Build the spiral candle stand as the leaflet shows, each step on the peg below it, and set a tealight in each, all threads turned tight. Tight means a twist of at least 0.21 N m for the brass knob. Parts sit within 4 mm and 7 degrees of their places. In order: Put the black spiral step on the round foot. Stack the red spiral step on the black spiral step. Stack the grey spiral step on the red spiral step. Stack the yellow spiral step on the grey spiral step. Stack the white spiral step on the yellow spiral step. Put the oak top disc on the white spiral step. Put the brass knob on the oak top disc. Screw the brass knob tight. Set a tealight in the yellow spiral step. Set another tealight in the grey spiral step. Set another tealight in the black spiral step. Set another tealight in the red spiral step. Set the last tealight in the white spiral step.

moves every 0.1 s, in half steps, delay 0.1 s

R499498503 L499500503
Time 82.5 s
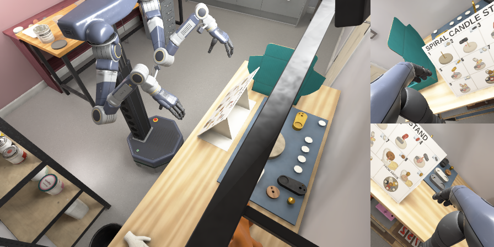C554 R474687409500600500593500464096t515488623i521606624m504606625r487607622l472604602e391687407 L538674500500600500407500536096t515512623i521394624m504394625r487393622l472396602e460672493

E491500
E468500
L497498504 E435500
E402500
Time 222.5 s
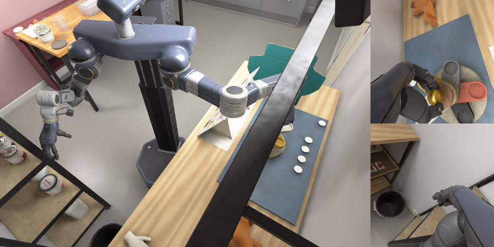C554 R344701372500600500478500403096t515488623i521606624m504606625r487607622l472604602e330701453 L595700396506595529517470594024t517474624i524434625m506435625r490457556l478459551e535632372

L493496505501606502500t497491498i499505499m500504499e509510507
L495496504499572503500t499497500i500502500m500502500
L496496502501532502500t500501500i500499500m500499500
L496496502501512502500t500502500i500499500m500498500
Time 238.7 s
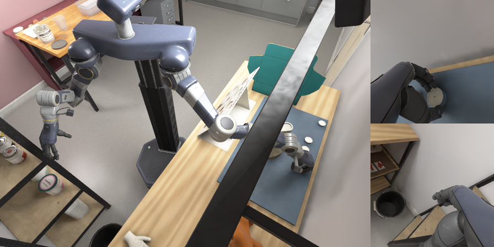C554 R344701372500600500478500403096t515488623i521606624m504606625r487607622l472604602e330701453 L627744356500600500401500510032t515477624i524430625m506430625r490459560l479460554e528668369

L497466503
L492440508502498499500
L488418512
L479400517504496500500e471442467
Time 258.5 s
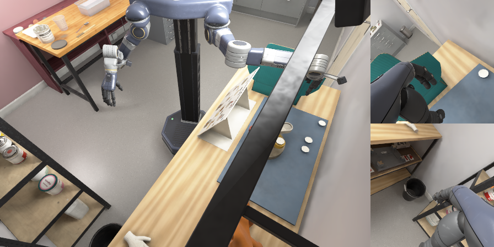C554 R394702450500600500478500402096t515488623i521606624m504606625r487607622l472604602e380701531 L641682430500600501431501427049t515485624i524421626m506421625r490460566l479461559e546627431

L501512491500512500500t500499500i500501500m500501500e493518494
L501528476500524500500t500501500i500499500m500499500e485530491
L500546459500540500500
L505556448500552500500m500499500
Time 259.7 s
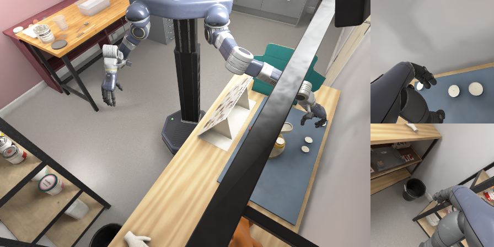C554 R394701451500600500478500402096t515488623i521606624m504606625r487607622l472604602e380701532 L643715400500600501402500519050t515486624i524421626m506420625r490460566l479461559e549635430

L504562442498558501500e558534515
L503560445498556501500e556550516
Re499498498 L503546455497544499500e544550517
L503532471497530499500e531542513
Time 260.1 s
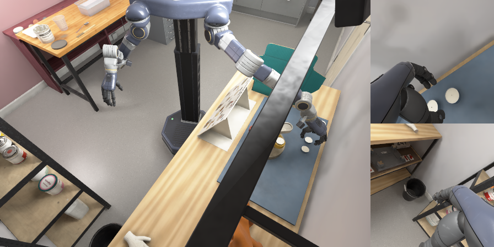C554 R394701451500600500478500402096t515488623i521606624m504606625r487607622l472604602e380701531 L644728388500600501416499554050t515486624i524421626m506420625r490460566l479461559e561642434

L501514487498516501500e520528507
L498502496
hold
hold
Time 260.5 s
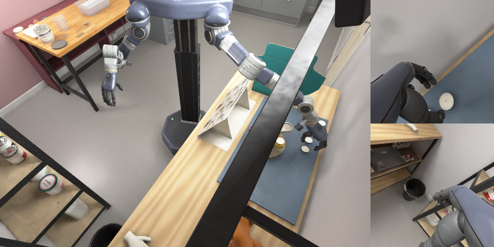C554 R394701451500600500478500402096t515488623i521606624m504606625r487607622l472604602e380702531 L645732384500600500424500565050t515486624i524421626m506420625r490460566l479461559e565647435

hold
hold
L499508503
L499518503
L499526503e499532503
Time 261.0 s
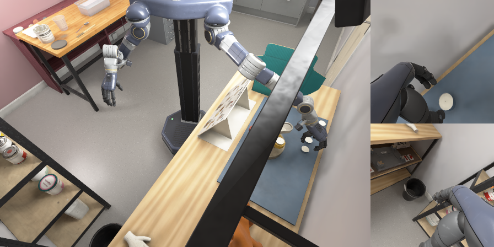C554 R394701451500600500478500402096t515488623i521606624m504606625r487607622l472604602e380702531 L645732384500600500424500565050t515486624i524421626m506420625r490460566l479461559e565648435

L499532503
L497534503
L499528503
L499518503
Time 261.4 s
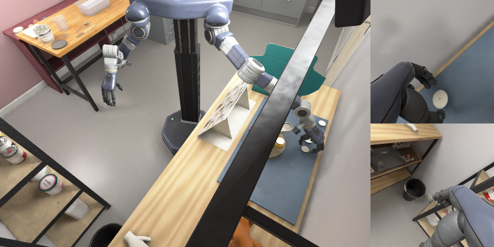C554 R394701451500600500478500402096t515488623i521606624m504606625r487607622l472604602e380701532 L645740384500600500424500565050t515486624i524421626m506420625r490460566l479461559e566655436

L499510503
L499504503
hold
hold
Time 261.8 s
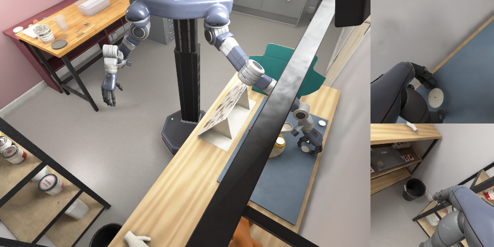C554 R394701451500600500478500402096t515488623i521606624m504606625r487607622l472604602e380701532 L645743384500600500424500565050t515486624i524421626m506420625r490460566l479461559e566658437

Lt500496500i500504500m500504500
Lt500495500i500505500m500505500
L499498503i500505500m500505500
Lt500496500i500506500m500505500
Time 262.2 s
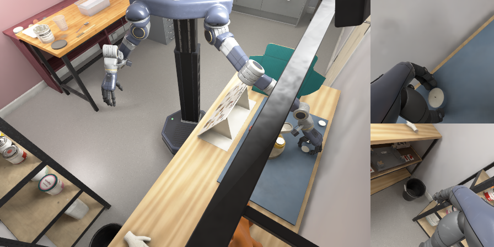C554 R394701451500600500478500402096t515488623i521606624m504606625r487607622l472604602e380701532 L645743384500600500424500565043t515482624i524425626m506424625r490460566l479461559e566658437

Lt500496500i500506500m500505500
Li500506500m500505500
Lt500496500i500503500m500505500
Lt500501500i500500499m500505500
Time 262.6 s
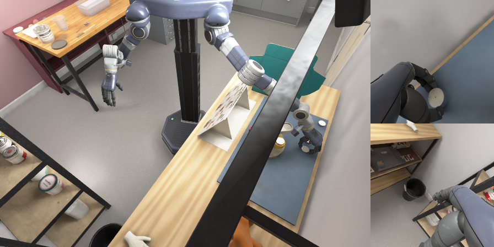C554 R394701451500600500478500402096t515488623i521606624m504606625r487607622l472604602e380701532 L645744384500600500424500565034t515480624i524431626m506430625r490460566l479461559e566658437

Lm500505500
Lt501495499i500504499m500501499
Lt501489499i500506500m500501499r500500497l500500498
Lt501493499i500504500m500500499l501500497
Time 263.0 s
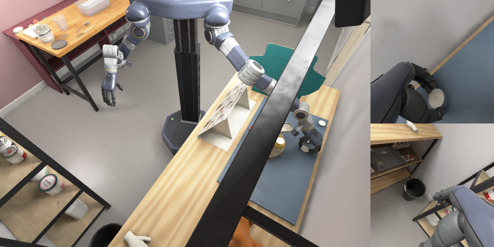C554 R394701451500600500478500402096t515488623i521606624m504606625r487607622l472604602e380701532 L645744384500600500424500565033t515480624i524432625m506433625r490460566l479461559e566658437

Lt500494499m500502499r500500497
Lt500494499i499504499r500500497l501499498
Lr500500497l500499498
Lt501493499
Li499505499r500499498l500499498
